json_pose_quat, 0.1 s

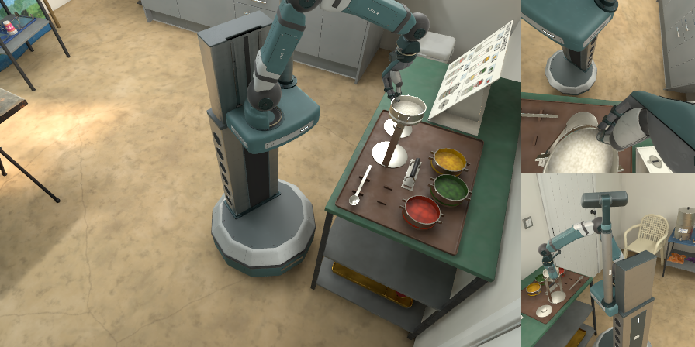R 292 376 1042, 59 -10 -80, -79 11 -60, 1, tips 15 38 124, 22 53 125, 3 55 125. Base. Camera 844 -477 1841, -53 30 -79, 54 84 -4
{"arm": {"position": [0.292, 0.376, 1.042], "rotation": [0.202, -0.621, 0.718, -0.243], "gripper": 0.001, "thumb": [0.015, 0.038, 0.124], "index": [0.022, 0.053, 0.125], "middle": [0.003, 0.055, 0.125]}, "base": [0.000, 0.000, 0.000]}

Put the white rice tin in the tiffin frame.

{"arm": {"position": [0.293, 0.376, 1.020], "rotation": [0.201, -0.621, 0.717, -0.243], "gripper": 0.000, "thumb": [0.017, 0.051, 0.120], "index": [0.020, 0.045, 0.122], "middle": [0.004, 0.052, 0.124]}}
